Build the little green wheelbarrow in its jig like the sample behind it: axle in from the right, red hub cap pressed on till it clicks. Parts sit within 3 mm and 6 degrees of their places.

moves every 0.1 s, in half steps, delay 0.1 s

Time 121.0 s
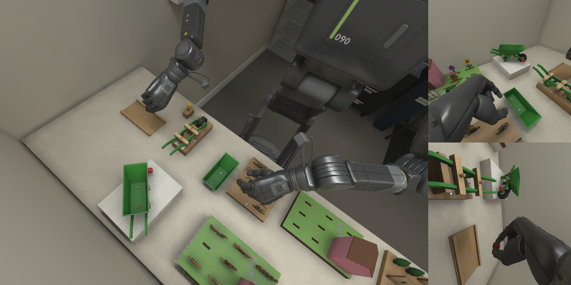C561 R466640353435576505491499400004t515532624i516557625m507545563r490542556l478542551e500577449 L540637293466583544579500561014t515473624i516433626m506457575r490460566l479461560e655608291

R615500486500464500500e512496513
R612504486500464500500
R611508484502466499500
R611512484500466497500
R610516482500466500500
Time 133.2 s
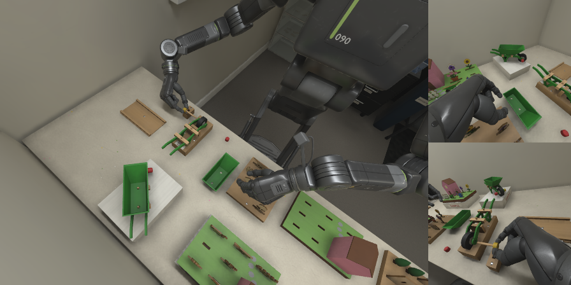C561 R488656367562564455441500420005t515531624i516557626m507545563r490543556l478542551e537609446 L540637293466583544579500561014t515473624i516433626m506457575r490460566l479461560e655608291

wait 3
R503500498500502500500
R506500495501506502500
R508500494
R507500492
R508498491
R512498489
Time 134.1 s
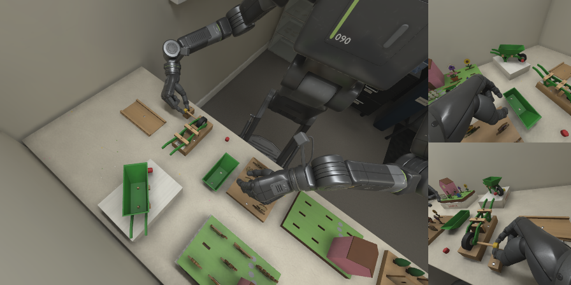C561 R489657366560565453438500421005t515531624i516557626m507545563r490543556l478542551e539609446 L540637293466583544579500561014t515473624i516433626m506457575r490460566l479461560e655608291

R516498488
R519498486
R520498483
R520498483
R520498483
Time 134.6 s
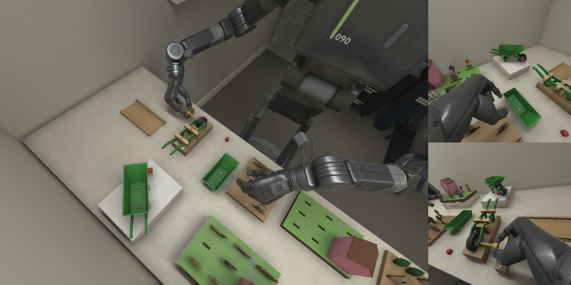C561 R493657363560565453438500421005t515531624i516557626m507545563r490543556l478542551e541610446 L540637293466583544579500561014t515473624i516433626m506457575r490460566l479461560e655608291

R521498484
R521500484
R519498486
R516498485
R515498486
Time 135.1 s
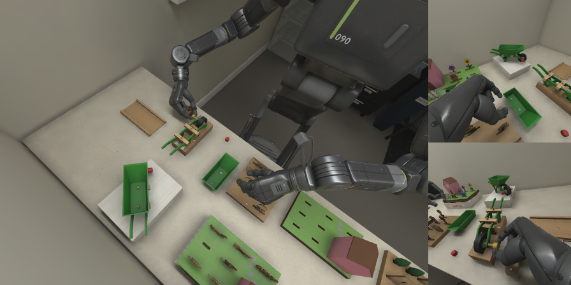C561 R498657359560565453438500421005t515531624i516557626m507545563r490543556l478542551e544610446 L540637293466583544579500561014t515473624i516433626m506457575r490460566l479461560e655608291

R512498489
R510498493
hold
hold
hold
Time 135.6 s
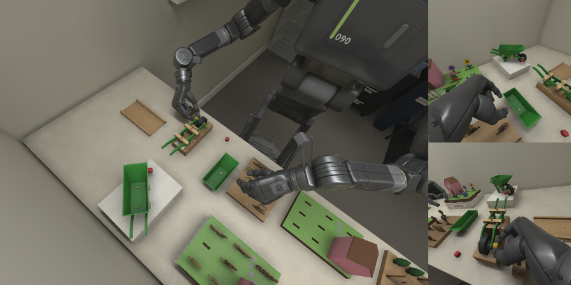C561 R500656358560565453438500421005t515531624i516557626m507545563r490543556l478542551e545611446 L540637293466583544579500561014t515473624i516433626m506457575r490460566l479461560e654608291

Rt501506499i501494498
R500500500t501500500i500499500
Rt500499500i500501500
Rt500499500i500502500
R500498497t500498500i500502500
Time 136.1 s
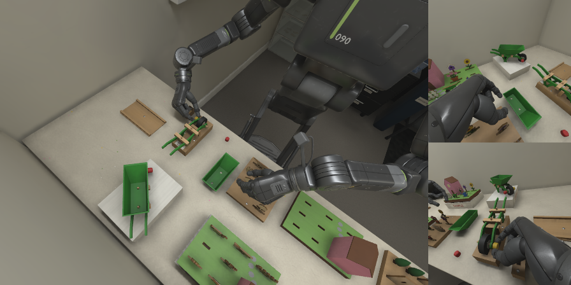C561 R500657358560565453438500421008t515529624i516559626m507545563r490543556l478542551e545611446 L540637293466583544579500561014t515473624i516433626m506457575r490460566l479461560e654608291

Rt500498500i500503500
Rt500494500i499509500m500498503r500500503l500499503
Rt500496500m500499504r500499504
Rt500499500i499505500m500499507r500498507l501498506
R500498500t500502500l501499504 L501500502500502500500t500504500i500496500
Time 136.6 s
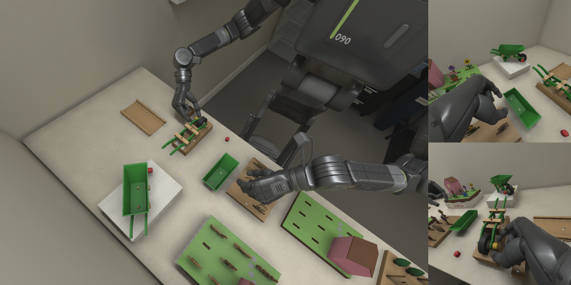C561 R500657358560565453438500421017t515524624i515568626m507544568r490541561l478540554e545611446 L540637293466583544579500561014t515473624i516433626m506457575r490460566l479461560e654608291

R494498505m499500502r500501503l500500503 L500502507t500510500i500491500
R488496511503500500500m499500502r500500502l500500502 L499506518496504501500t500512500i499489500
R486494521506500505500m500500502r500500502 L497510532490508500500t500508500
R488492527510500513500 L494512542482514499500
R498488527516500521500m500500502r500499501l501500501 L495514549476520498500
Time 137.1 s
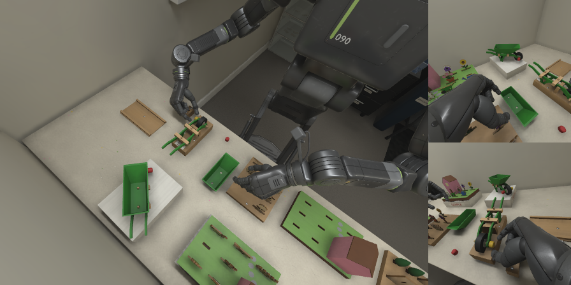C561 R497656362557569456438501421015t515526624i515568626m507543572r490541565l478539558e544609448 L540639299469586540583504556031t515485624i515421626m506457575r490460566l479461560e653610293

R510486520519498526500m500500502 L493514550472524496500
R521488512523498527500m500500502 L495514549469526496500
R522494503519500526500 L494512545469526496500
R520498497513500518500 L495514544469526496500
R514500495507500510500 L494514542470524497500
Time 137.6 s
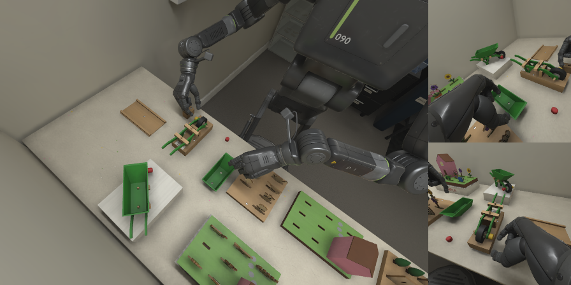C561 R500655366541585468439500421014t515526624i515568626m507543574r490540566l479539559e549604454 L538643310479595522593513535032t515485624i515421626m506457575r490460566l479461560e648610294

L495514544470524497500
R503498498 L494512542470526497500
L496512541469526496500
L496512541469526496500
L497514540469524496500
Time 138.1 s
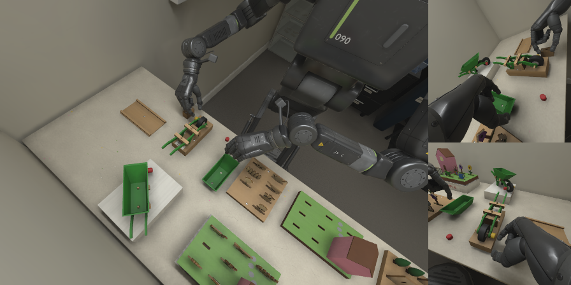C561 R501655365540586469439500421015t515526624i515568626m507543574r490540566l479539559e549604454 L537647321485599499598515509032t515485624i515421626m506457575r490460566l479461560e642611295

L496514541470524497500e470496503
L497514542470524497500
L497514542470526497500
L497516542469526496500
L495518544469526496500
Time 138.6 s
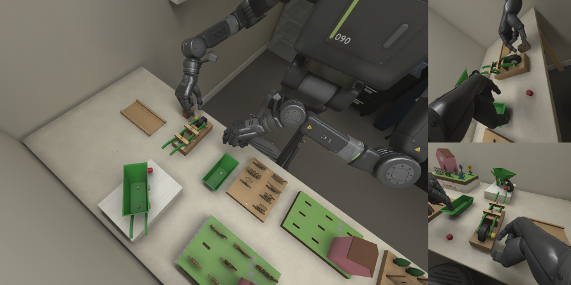C561 R501655365540586469439500421015t515526624i515568626m507543574r490540566l479539559e549604454 L536651331485596476598512484032t515485624i515421626m506457575r490460566l479461560e634610297

L495518546470526497500
L497522545470524497500
L498522544473522498500
L499524538478518497500
L498518524486512498500
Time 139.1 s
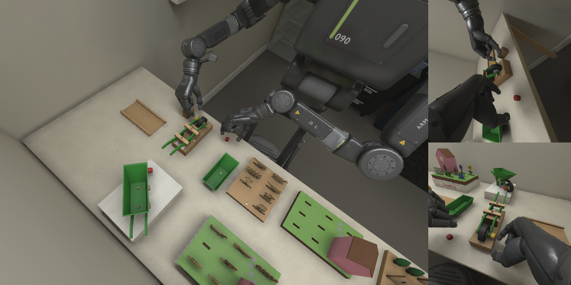C561 R501655366540586469439500421015t515526624i515568626m507543574r490540566l479539559e549604454 L535656342481588457593502463032t515485624i515421626m506457575r490460566l479461560e627611302

L498514511492506499500
hold
L502502499
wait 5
L499500496
hold
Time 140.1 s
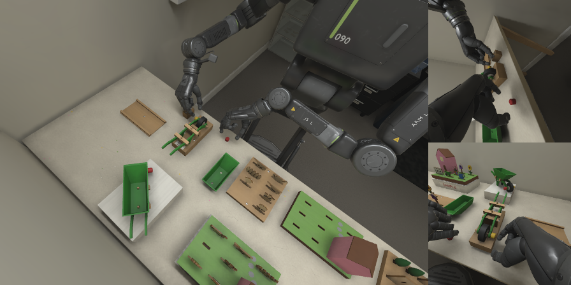C561 R501655365540586469439500421015t515526624i515568626m507543574r490540566l479539559e549604454 L534658344480586454592500460032t515485624i515421626m506457575r490460566l479461560e625611304

hold
hold
Le493490490
Le477474477
L500498497e465460467
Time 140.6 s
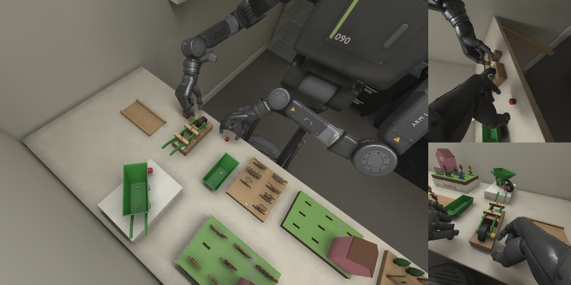C561 R501655366540586469439500421015t515526624i515568626m507543574r490540566l479539559e549604454 L534658343480586454592500460032t515485624i515421626m506457575r490460566l479461560e624609302

Le459452466
Le456448468
R500498497 Le458450474
hold
hold
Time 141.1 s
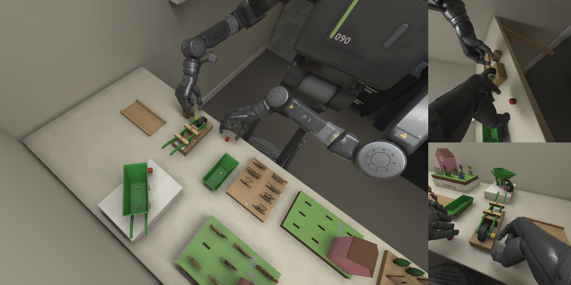C561 R501655365540586469439500421015t515526624i515568626m507543574r490540566l479539559e549604454 L534658343480586454592500460032t515485624i515421626m506457575r490460566l479461560e614598295

hold
hold
L500500497t500498500i500501500
L500508497t500494500i500506500
L502516499e509516508
L502524499502500499500t500495500i500506500e514524515
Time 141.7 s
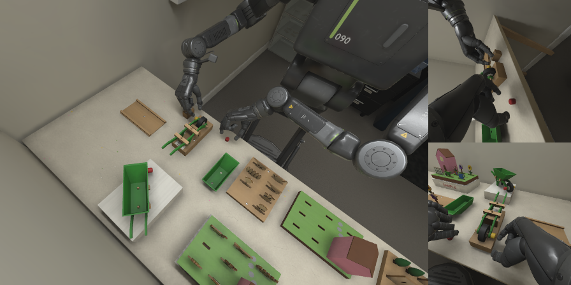C561 R501655365540586469439500421015t515526624i515568626m507543574r490540566l479539559e549604454 L534659343480586454592500460025t515481624i515426626m506457575r490460566l479461560e615600296

L502526499t500496500i500506500e516524518
L500524497t500496500i500507500e515522516
L502520499t500496500i500507500e514520515
L500514497t500496500i500507500e512520513
L500506500t500496500i501507500e511516512
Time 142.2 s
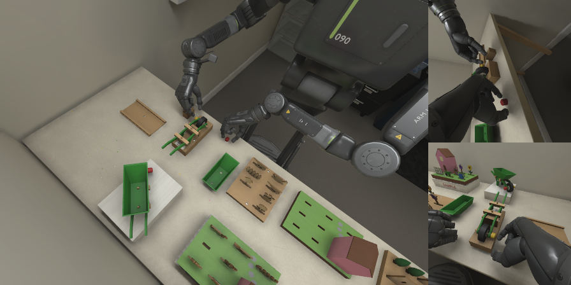C561 R501655365540586469439500421015t515526624i515568626m507543574r490540566l479539559e549604454 L534665343480587454592500460014t515475624i515435626m506457575r490460566l479461560e619605299

Lt500496500i501507500e506510508
Lt500496500i501507500
Lt499495500i500507500
Lt500495500i501507499
Lt500497499i501505498m500500499l500500499
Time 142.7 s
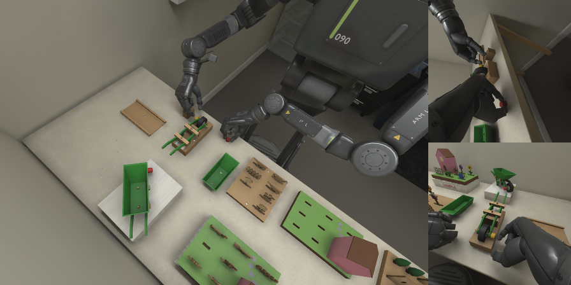C561 R501655365540586469439500421015t515526624i515568626m507543574r490540566l479539559e549604454 L534665344480587454592500460006t515471625i516444627m506457575r490460566l479461560e620606300

Lt501493498i501509497m500500497r500500498l500500498
Lt501494498i501506498r500500497l501500497
L500496497t500495499i500505499m500500497r500500497
L502488499t500497499i501503499m500500497r500500497l501499497e506506505
L501480502505498504500t500499501i500499501m500500503r500500503l500500502e520516510
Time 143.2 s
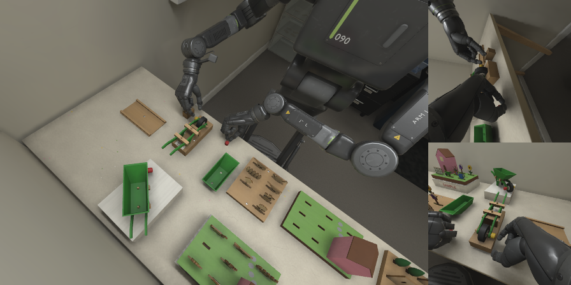C561 R501655365540586469439500421015t515526624i515568626m507543574r490540566l479539559e549604454 L534665344480587454592500461000t516465623i517452624m506456570r490460562l479461557e620607300

L504476505509494508500t500499501e528522514
L504476505514488515500t499498501
L502478503519484518500t500496500
L501486502519484518500t500495500
L500492500512490513500t500495500
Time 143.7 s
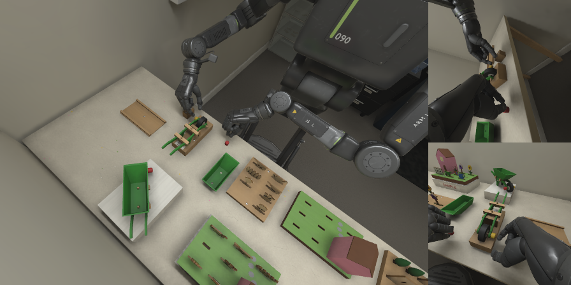C561 R501655365540586469439500421015t515526624i515568626m507543574r490540566l479539559e549604454 L534660345474589463594515471000t515462624i517449626m506457574r490460566l479461559e629612303

Lt500495500
Lt500496499i500505499m500500499
Lt501495498i501506498m500500497r500499498l500500498
Lr500500498
L501496494t500499499i500501500r500500498
R497496500 L500492490499500498500t500511500i499489501m500500501r500501500l501500500
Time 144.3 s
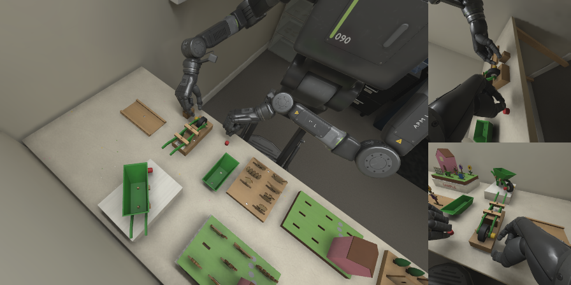C561 R501655365540586469439500421015t515526624i515568626m507543574r490540566l479539559e549604454 L534659345472589464594518473000t515460624i517449626m506457572r490460564l478461558e630613303

L498488484496498495500t500522500i498479501m500500502r500500502l501500502
L496484478492498489500t500523500i499476500m500500502l500500502
R502500499 L495486476486496485500i499482499
R502502496 L494490479484496482500m500500501
R504502495501500502500 L496498485485496484500e477502520
